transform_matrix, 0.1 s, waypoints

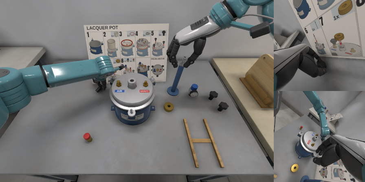R 502 -143 1033, 0 0 -100, 18 98 0, 18, tips 15 30 124, 21 63 125, 4 63 125. L 631 192 784, 0 0 -100, -66 -75 0, 16, tips 15 -25 124, 15 -69 125, 6 -44 70. Base. Head 0 50. Camera 176 0 1283, 64 0 -77, 0 -100 0
right matrix: -0.984 0.178 0.001 0.502 0.178 0.984 0.000 -0.143 -0.001 0.000 -1.000 1.033; gripper: 0.018; thumb: 0.015 0.030 0.124; index: 0.021 0.063 0.125; middle: 0.004 0.063 0.125
left matrix: 0.751 -0.661 -0.001 0.631 -0.661 -0.751 -0.001 0.192 0.000 0.001 -1.000 0.784; gripper: 0.016; thumb: 0.015 -0.025 0.124; index: 0.015 -0.069 0.125; middle: 0.006 -0.044 0.070
base: 0.000 0.000 0.000
head: -0.002 0.873

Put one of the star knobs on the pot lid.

left matrix: 0.751 -0.661 -0.001 0.631 -0.661 -0.751 -0.001 0.192 0.000 0.001 -1.000 0.797; gripper: 0.002; thumb: 0.016 -0.043 0.120; index: 0.017 -0.051 0.120; middle: 0.006 -0.044 0.066
head: -0.002 0.865
